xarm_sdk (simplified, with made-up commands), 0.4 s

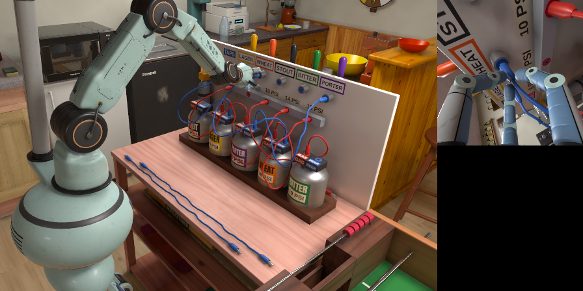R 733 98 377, 89 34 -30, -45 66 -60, 16, tips 0 -14 143, 15 8 144, -14 7 144. Base. Camera -305 -945 844, 57 67 -47, 78 -63 3
arm.set_servo_cartesian([733.5, 98.3, 377.1, -116.2, 47.9, -89.3])
arm.set_gripper_position(94)
arm.move_thumb(0.0, -14.0, 143.5)
arm.move_index(15.3, 8.4, 144.0)
arm.move_middle(-14.4, 7.4, 143.7)
base.move(0.0, 0.0, 0.0)

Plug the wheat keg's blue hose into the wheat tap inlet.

arm.set_servo_cartesian([729.5, 99.3, 375.4, -112.0, 53.3, -88.1])
arm.set_gripper_position(158)
arm.move_thumb(0.0, -20.5, 145.8)
arm.move_index(18.0, 9.9, 146.4)
arm.move_middle(-17.7, 10.1, 146.0)
base.move(0.1, 0.0, 0.0)
